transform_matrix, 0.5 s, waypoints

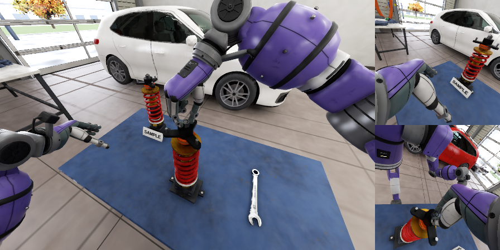R 428 65 1069, 0 0 -100, -63 78 0, 6, tips 15 31 124, 16 61 125, 6 44 71, -10 41 63. L 437 373 951, 50 -40 -77, -62 -78 1, 96, tips 15 12 123, 21 -105 124, 4 -106 126, -12 -107 122. Base. Camera 186 15 1266, 75 14 -65, 18 -98 0
right matrix: -0.778 -0.628 0.000 0.428 -0.628 0.778 0.003 0.065 -0.002 0.002 -1.000 1.069; gripper: 0.006; thumb: 0.015 0.031 0.124; index: 0.016 0.061 0.125; middle: 0.006 0.044 0.071; ring: -0.010 0.041 0.063
left matrix: 0.604 -0.621 0.500 0.437 -0.473 -0.784 -0.403 0.373 0.642 0.006 -0.767 0.951; gripper: 0.096; thumb: 0.015 0.012 0.123; index: 0.021 -0.105 0.124; middle: 0.004 -0.106 0.126; ring: -0.012 -0.107 0.122
base: 0.000 0.000 0.000

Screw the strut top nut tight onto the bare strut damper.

right matrix: -0.968 0.252 -0.002 0.428 0.252 0.968 -0.001 0.065 0.002 -0.002 -1.000 1.069; gripper: 0.000; thumb: 0.017 0.049 0.119; index: 0.018 0.045 0.119; middle: 0.006 0.044 0.066; ring: -0.010 0.042 0.057
left matrix: 0.603 -0.621 0.500 0.437 -0.473 -0.784 -0.403 0.372 0.642 0.006 -0.767 0.951; thumb: 0.015 0.013 0.123; middle: 0.004 -0.107 0.126
base: 0.000 0.000 0.001
